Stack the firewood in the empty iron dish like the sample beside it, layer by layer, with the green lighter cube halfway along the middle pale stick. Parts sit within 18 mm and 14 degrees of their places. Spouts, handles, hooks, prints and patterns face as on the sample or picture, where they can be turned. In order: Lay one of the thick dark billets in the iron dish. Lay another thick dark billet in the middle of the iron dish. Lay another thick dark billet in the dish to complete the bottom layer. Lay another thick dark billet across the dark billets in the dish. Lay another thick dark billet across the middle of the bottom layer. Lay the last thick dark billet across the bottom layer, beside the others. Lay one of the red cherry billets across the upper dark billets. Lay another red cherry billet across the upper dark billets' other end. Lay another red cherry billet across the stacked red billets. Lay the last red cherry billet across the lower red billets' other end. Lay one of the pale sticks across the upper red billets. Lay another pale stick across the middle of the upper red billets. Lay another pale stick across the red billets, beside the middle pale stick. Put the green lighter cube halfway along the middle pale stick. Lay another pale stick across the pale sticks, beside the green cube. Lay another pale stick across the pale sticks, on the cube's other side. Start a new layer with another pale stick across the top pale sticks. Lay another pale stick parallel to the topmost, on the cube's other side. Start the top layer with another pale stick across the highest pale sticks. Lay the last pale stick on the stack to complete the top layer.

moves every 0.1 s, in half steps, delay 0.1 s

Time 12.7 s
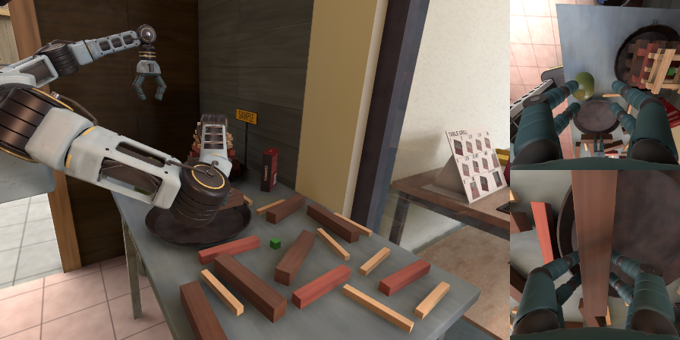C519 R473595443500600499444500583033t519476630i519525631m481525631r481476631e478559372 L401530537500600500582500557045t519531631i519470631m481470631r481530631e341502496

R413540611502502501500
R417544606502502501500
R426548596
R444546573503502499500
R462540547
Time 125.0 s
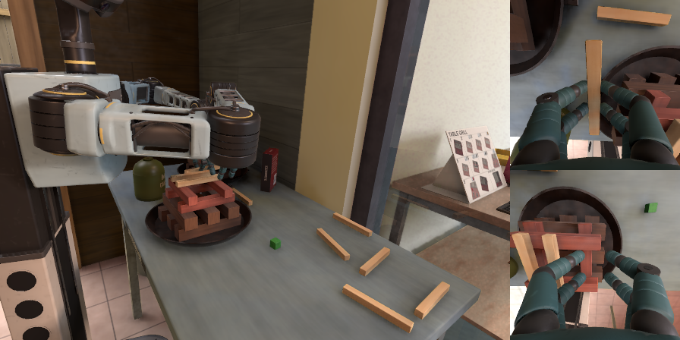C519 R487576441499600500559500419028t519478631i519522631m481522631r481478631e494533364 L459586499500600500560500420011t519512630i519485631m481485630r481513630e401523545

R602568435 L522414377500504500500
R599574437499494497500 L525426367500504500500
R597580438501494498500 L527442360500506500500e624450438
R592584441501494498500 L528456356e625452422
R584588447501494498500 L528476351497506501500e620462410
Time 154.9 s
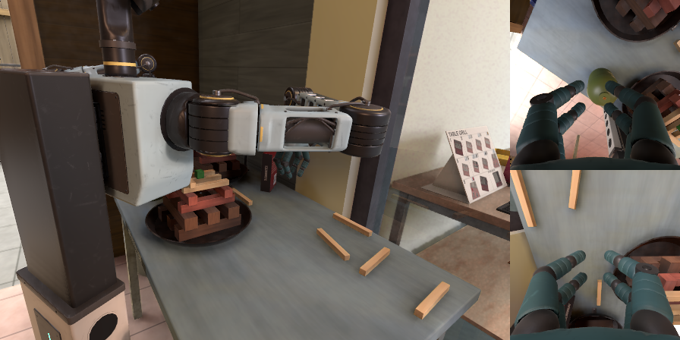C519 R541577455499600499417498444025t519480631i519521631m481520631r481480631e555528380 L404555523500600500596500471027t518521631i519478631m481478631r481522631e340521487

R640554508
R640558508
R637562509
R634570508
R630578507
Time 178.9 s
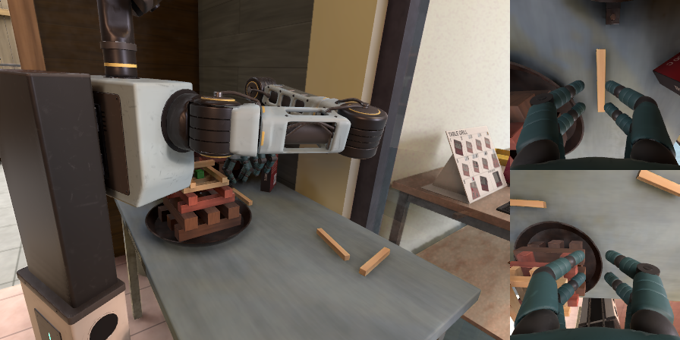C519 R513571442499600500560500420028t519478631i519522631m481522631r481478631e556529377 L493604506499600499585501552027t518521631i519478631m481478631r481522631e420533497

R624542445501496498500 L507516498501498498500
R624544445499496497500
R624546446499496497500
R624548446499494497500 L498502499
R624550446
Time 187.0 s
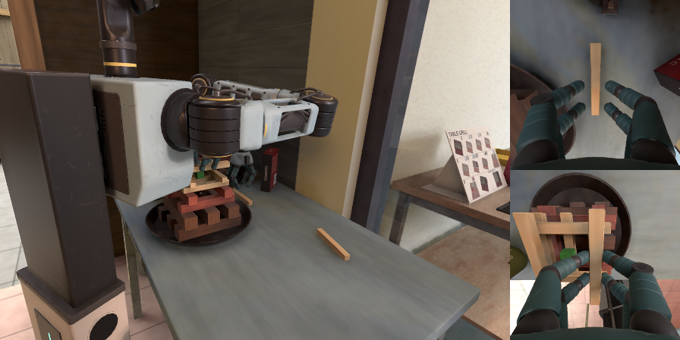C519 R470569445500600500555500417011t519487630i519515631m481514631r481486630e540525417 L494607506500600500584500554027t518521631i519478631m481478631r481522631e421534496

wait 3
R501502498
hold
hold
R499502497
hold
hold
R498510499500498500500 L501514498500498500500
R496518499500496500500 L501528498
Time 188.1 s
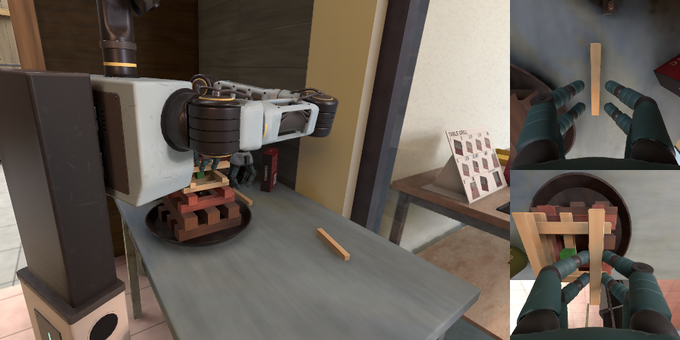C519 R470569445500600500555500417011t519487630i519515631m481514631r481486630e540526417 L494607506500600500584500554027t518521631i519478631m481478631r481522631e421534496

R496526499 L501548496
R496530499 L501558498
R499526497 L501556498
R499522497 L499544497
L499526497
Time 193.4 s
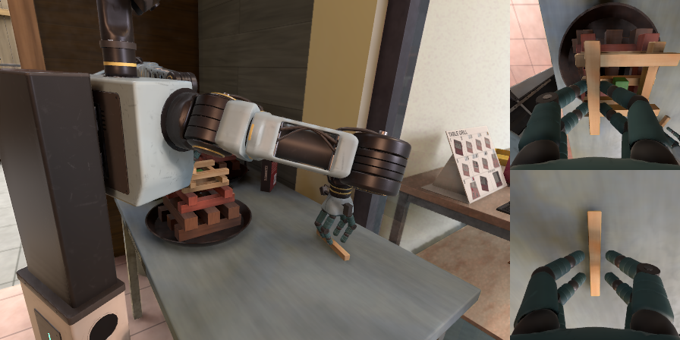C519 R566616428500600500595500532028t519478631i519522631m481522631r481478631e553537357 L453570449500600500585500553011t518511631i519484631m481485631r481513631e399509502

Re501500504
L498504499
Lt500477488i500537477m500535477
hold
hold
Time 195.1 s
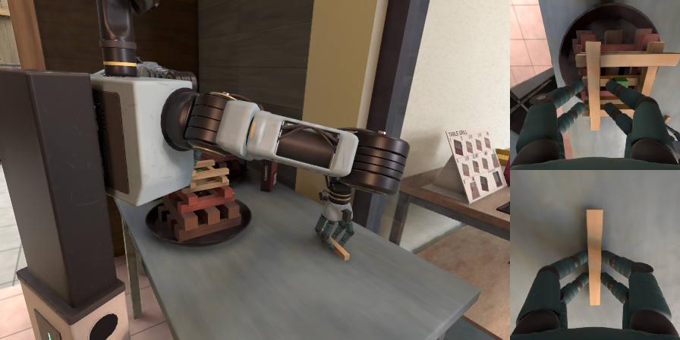C519 R566618428500600500595500532012t519486630i519514630m481513630r481485630e553537357 L453566450500600500585500553029t518522631i519477631m481477631r481522631e396507502

R467430525 L442440566
R445418543498494499500 L427448586
R425414558498494499500 L418458596
R410416566500492500500 L414468601
R401418568500492500500 L411478602
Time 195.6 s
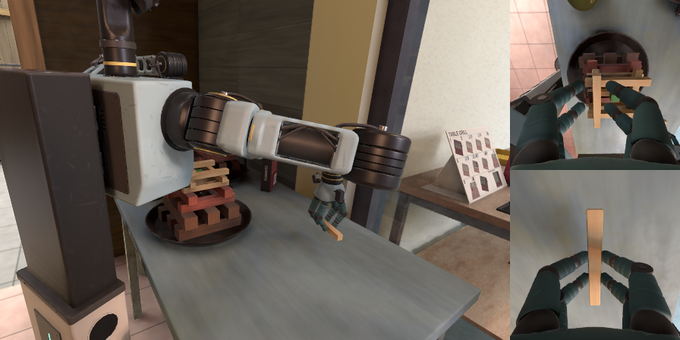C519 R557603435500600500594500535011t519486630i519514630m481513630r481486630e554535361 L441554464501600499585500553028t518522631i519478631m481477631r481522631e372510501

R396422566500492500500 L411486604
R390424562500490500500 L409492604
R387430559500490500500 L408500605
R382432555499490502500e499486590 L411506604
R379434550499490502500e494484594 L415518597e424532449
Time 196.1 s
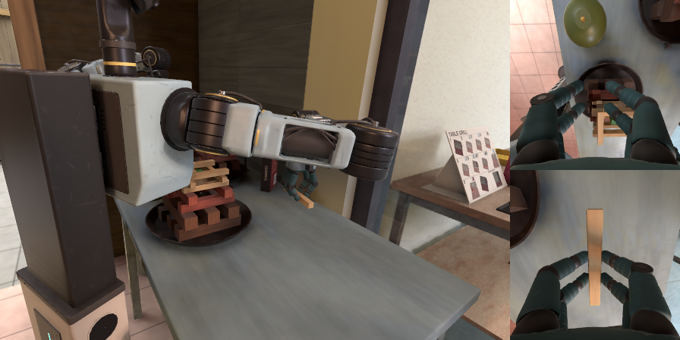C519 R536587449501600500591499541011t519486630i519514630m481513630r481486630e555535377 L424552486501600499585500553028t518522631i519478631m481477631r481522631e348518493

R377436545500490500500 L425528586
R374436540500490500500 L443534562
R372440535500490500500 L465536537
R369442530499490502500 L482526517
R367446523501490503500
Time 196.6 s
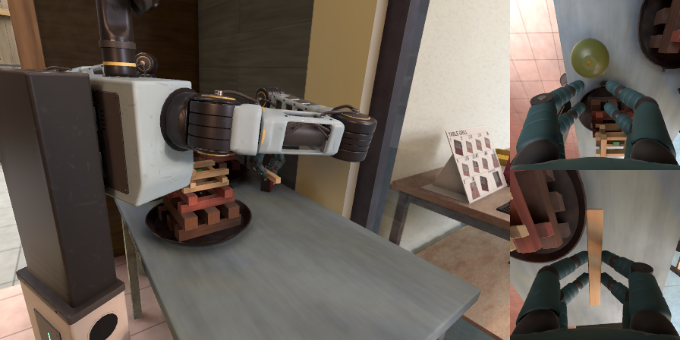C519 R511574458501600500588499547011t519486630i519514630m481513630r481486630e551531398 L412557500500600499585500553028t518522631i519478631m481477631r481522631e339522486

R364450518501490503500e454454594 L497506501e499500497
R364456512501490503500e447450590
R368466507500492500500e442452585
R380478502500492500500e441470576
R408494499
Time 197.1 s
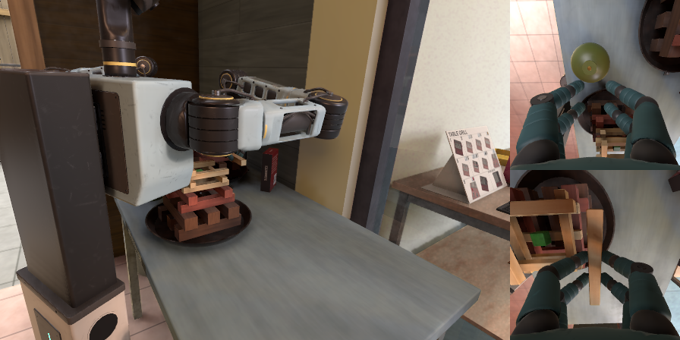C519 R484564462501600500585499553011t519486630i519514630m481513630r481486630e540523417 L411558501500600500585500553028t518522631i519478631m481477631r481522631e339522486

R440508498499496502500
R470512497
hold
hold
hold
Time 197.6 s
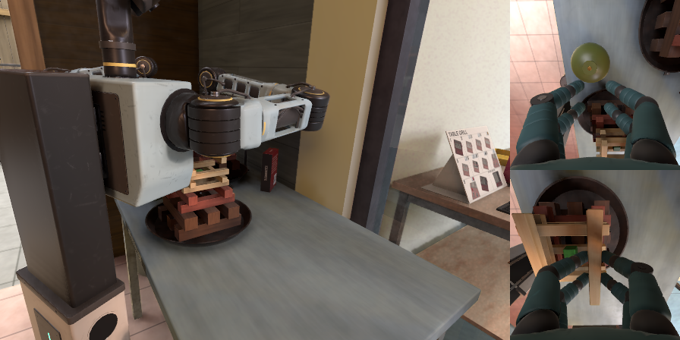C519 R473565462501600500584500555011t519486630i519514630m481513630r481486630e536523421 L411558501500600500585500553028t518522631i519478631m481477631r481522631e339523486

hold
hold
hold
L501500496
L503500497
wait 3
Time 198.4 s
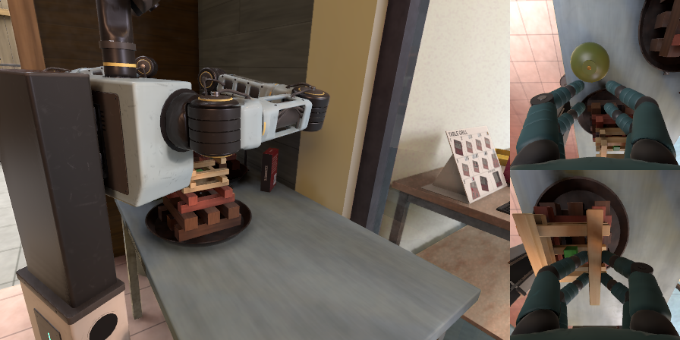C519 R473565463500600500584500555011t519486630i519514630m481513630r481486630e536523421 L412558501500600500585500553028t518522631i519478631m481477631r481522631e339523486

hold
R499510496502498501500
R500518494
R502526494500498500500
R501528496500498500500
R501526498
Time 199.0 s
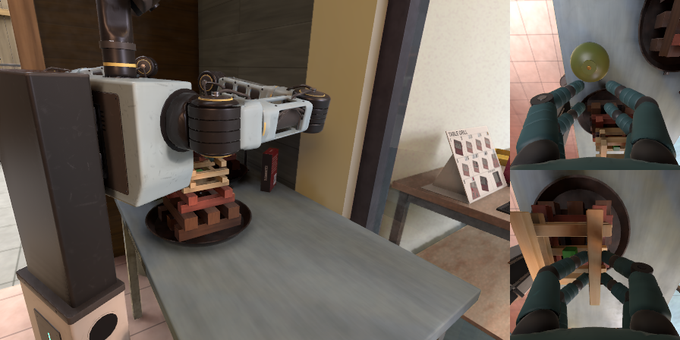C519 R474568462500600500583500556011t519486630i519514630m481513630r481486630e537525421 L412558501500600500585500553028t518522631i519478631m481477631r481522631e339523486

R499520497 L499502497
R501514498
hold
hold
hold
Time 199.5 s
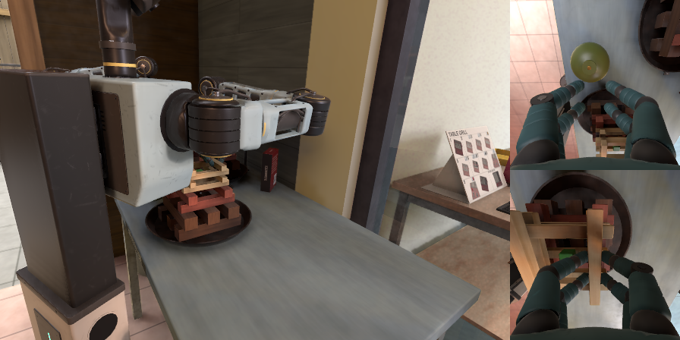C519 R474571462500600500583500556012t519486630i519514630m481513630r481486630e537526421 L412558501500600500585500553028t518522631i519478631m481477631r481522631e339523486

hold
Rt500511496i500482492m500482492r500518492
R499502497t500501500i500500499m500501500r500499500
Rt500498500i500502500m500502500r500498500
Rt500496500i500504500m500504500r500496500
Rt500496500i500503500m500503500r500496500
hold
R501488498t500498500i500503500m500504500
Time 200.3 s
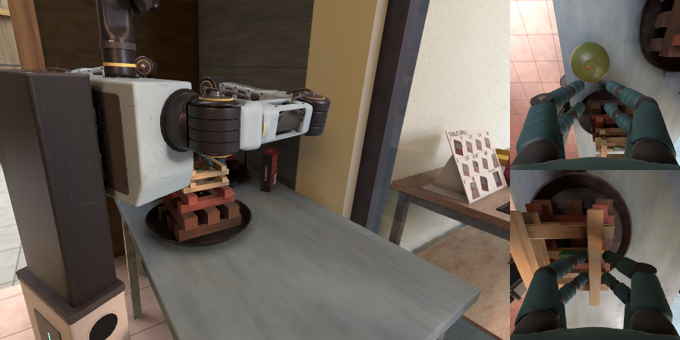C519 R473571462500600500583500556021t519481630i519518631m481518631r481481631e537526421 L412558501500600500585500553028t518522631i519478631m481477631r481522631e339523486

R501474496t500498500i500503500r500498500
R511454493m500503500
R526442489t500498500
R556436482t500499500r500499500e533452456
R584440474t500499500i500501500e549452431
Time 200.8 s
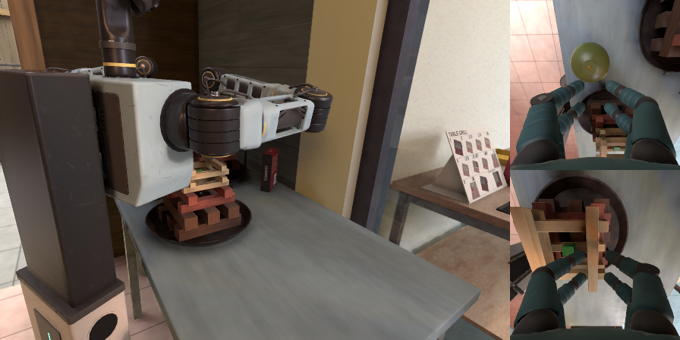C519 R477562461500600500583500556027t519479630i519521631m481521631r481479631e539522418 L412558501500600499585500553028t518522631i519478631m481477631r481522631e339523486

R607448466t500499500
R619458460t500500501
R628470458e555486391
R630480459e547488389
R632490460e538496390
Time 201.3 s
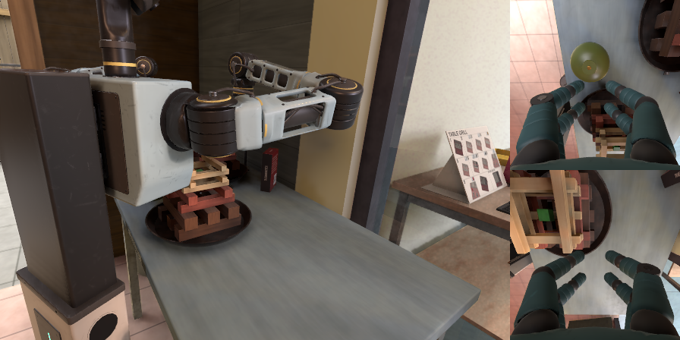C519 R501553454499600501583500556028t519478631i519522631m481522631r481478631e550517398 L412558501500600499585500553028t518522631i519478631m481477631r481522631e339522486

R630498459
R623512461
R609522465
R580532473
R550534482
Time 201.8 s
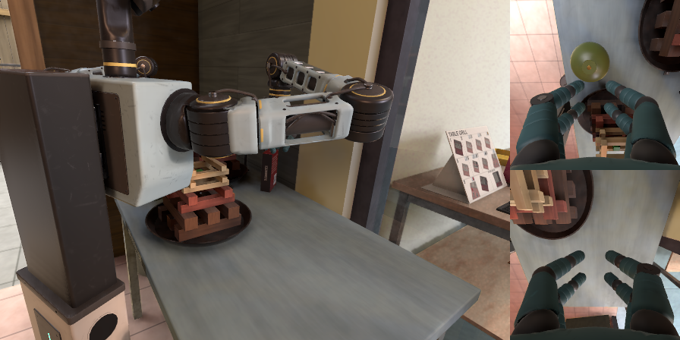C519 R524555447499600501583500556027t519478631i519522631m481522631r481478631e555520379 L412558501500600500585500553028t518522631i519478631m481477631r481522631e339523486

R524526491
hold
hold
hold
hold
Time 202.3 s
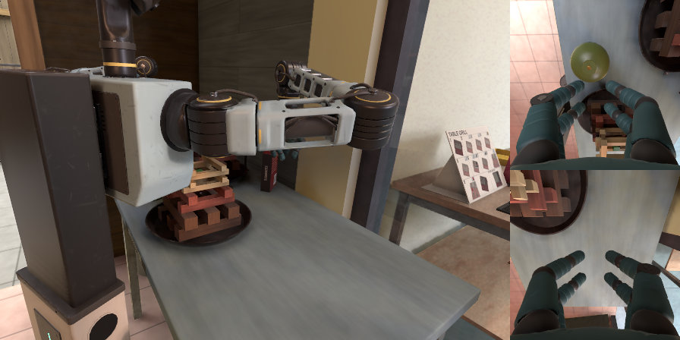C519 R527558446500600500583500556027t519478631i519522631m481522631r481478631e555521377 L412558501500600500585500553028t518522631i519478631m481477631r481522631e339523486

hold
hold
hold
hold
hold
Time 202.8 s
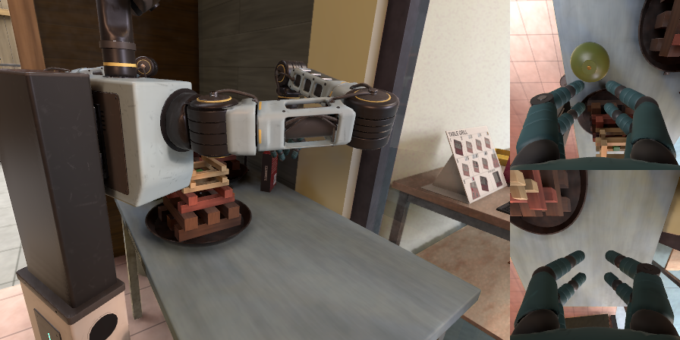C519 R527558446500600500583500556027t519478631i519522631m481522631r481478631e555521377 L412558501500600500585500553028t518522631i519478631m481477631r481522631e339523486

hold
hold
hold
hold
hold
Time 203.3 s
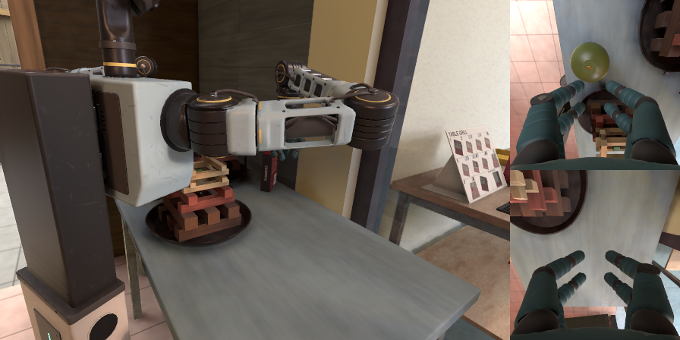C519 R527558446500600500583500556027t519478631i519522631m481522631r481478631e555521377 L412558501500600500585500553028t518522631i519478631m481477631r481522631e339523486

done
